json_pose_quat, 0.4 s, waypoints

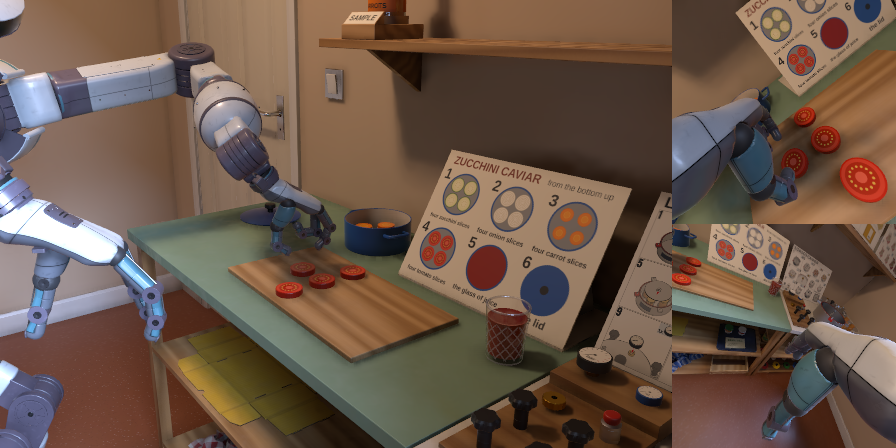R 490 -490 186, 0 0 -100, 100 0 0, 119, tips 21 -14 152, 30 130 154, 6 130 155. L 765 65 63, 1 -1 -100, -93 -36 -1, 34, tips 23 -21 139, 23 -96 140, 9 -54 93. Base. Camera 731 -1200 543, 8 95 -32, 100 -9 0
{"right": {"position": [0.490, -0.490, 0.186], "rotation": [0.001, 0.707, 0.707, 0.000], "gripper": 0.119, "thumb": [0.021, -0.014, 0.152], "index": [0.030, 0.130, 0.154], "middle": [0.006, 0.130, 0.155]}, "left": {"position": [0.765, 0.065, 0.063], "rotation": [0.001, -0.825, 0.565, -0.006], "gripper": 0.034, "thumb": [0.023, -0.021, 0.139], "index": [0.023, -0.096, 0.140], "middle": [0.009, -0.054, 0.093]}, "base": [0.000, 0.000, 0.000]}

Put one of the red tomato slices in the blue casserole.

{"right": {"position": [0.491, -0.491, 0.186]}, "left": {"position": [0.765, 0.065, 0.058], "rotation": [0.001, -0.825, 0.566, -0.006], "gripper": 0.039, "thumb": [0.022, -0.016, 0.146], "index": [0.022, -0.100, 0.147], "middle": [0.009, -0.054, 0.092]}}
